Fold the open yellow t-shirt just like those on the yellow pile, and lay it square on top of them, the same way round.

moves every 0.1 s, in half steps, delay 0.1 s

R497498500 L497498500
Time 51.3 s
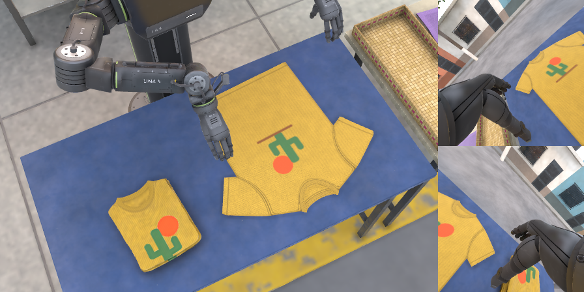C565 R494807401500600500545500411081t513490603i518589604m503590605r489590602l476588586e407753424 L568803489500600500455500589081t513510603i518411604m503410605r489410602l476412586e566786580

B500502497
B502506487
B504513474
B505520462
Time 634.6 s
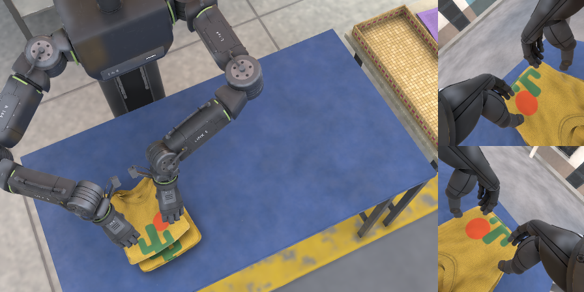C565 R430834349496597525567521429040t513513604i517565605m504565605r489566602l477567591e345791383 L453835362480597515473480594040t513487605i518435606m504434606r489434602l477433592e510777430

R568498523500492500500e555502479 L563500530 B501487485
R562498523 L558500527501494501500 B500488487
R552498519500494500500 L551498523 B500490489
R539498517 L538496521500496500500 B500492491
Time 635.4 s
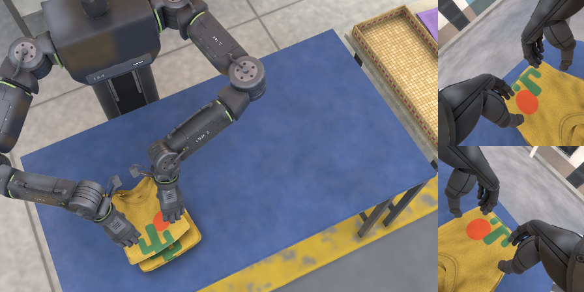C565 R430834349496597526567522429040t513513604i517565605m504565605r489566602l477567591e345792378 L454835363480597516473479594040t513487605i518435606m504434606r489434602l477433592e512777429

R503498503
hold
hold
R503498497501500501500t500503500i500497500m500497500r500497500l500497500 L503498497t500499500i500501500m500501500r500503500l500503500
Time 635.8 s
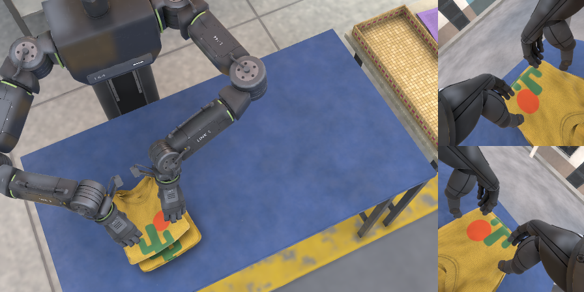C565 R431834350496597526567522429040t513513604i517565605m504565605r489566602l477567591e345793378 L454835363480597516473479594040t513487605i518435606m504434606r489434602l477433592e513777430

R509498492t501509499i500496500m500498500e516490493 L506498492503500500500t500491499i500505499m500503499
R516500485503500503500t500502500i500498500r500498500e526482489 L510500482504500501500t500497500i500503500m500503500r500502500l500501500
R520502478504500504500t500508499i500496500m500497500r500499500e537480486 L511502475506500503500t500492499i500505500m500503500r500501500l500501500
R524504473507500507500t499498500i501500500m500499500e547478485 L514504466508500503500t500502500i500499500m500501500
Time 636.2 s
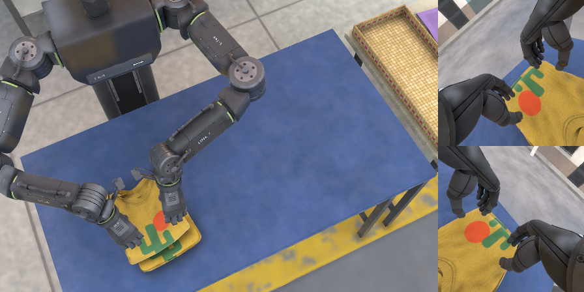C565 R432835348494596527567524429032t513518604i517562605m504563605r489563602l477565591e347791377 L455835361480596517473477594032t513482604i518438605m504437605r489436602l477435592e512777429

R527504468507500507500i500501500e555480485 L517504463510498504500i500499500
R529506466508500506500e555482488 L519506462513498504500
R527508468510500507500i500501500 L516508465511498503500
R524510470508500509500 L516510468511500503500
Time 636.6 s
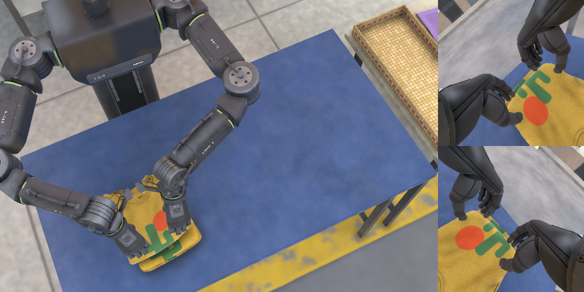C565 R437836342491594532566530431033t512517604i517563605m504562605r489563602l477565591e355788375 L458836354477594524473470592033t513483604i518438605m504438605r489437602l477436592e508778427

R520512475508502509500e557496495 L514512472511500503500
R517516477507502507500e554490495 L513516476510500504500
R516518482506500506500 L513520479508498503500
R514526483504500504500 L510526482507498501500
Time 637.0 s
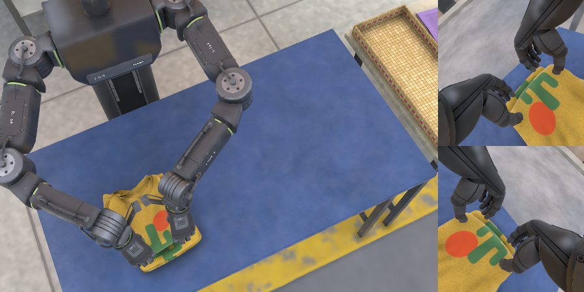C565 R440838337486592537564537432033t512517604i518563605m504562605r489563602l477565591e364786374 L460838349475592530474464589034t513483604i518438605m504438605r489437602l477436592e503780424

R510532485503500503500 L510532485504500501500
R509538489503500503500 L507538490504500501500
R504542493 L506540494
R503542497 L503540500
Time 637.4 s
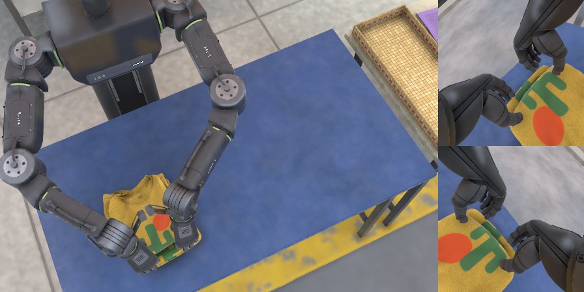C565 R442844334484590540563540434033t512517604i518563605m504562605r489563602l477565591e370788374 L462844346474591533474460588034t513483604i518438605m504438605r489437602l477436592e499784422

R501540501 L501538501500500500500
R500536503 L500534503
R500530503500500500500 L500530503
R500524503 L499524504
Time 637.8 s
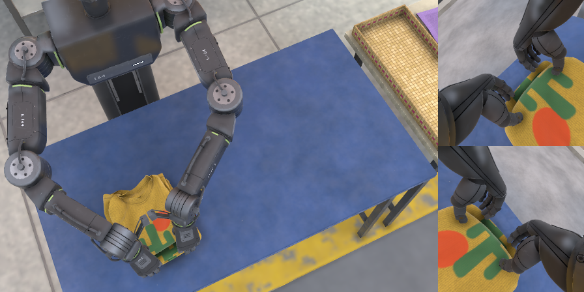C565 R442851334484590540563540434033t512517604i518563605m504562605r489563602l477565591e373791375 L462851346474590534474460588034t513483604i518438605m504438605r489437602l477436592e497788421

R500518503 L500518503
hold
L500502503
R499502504
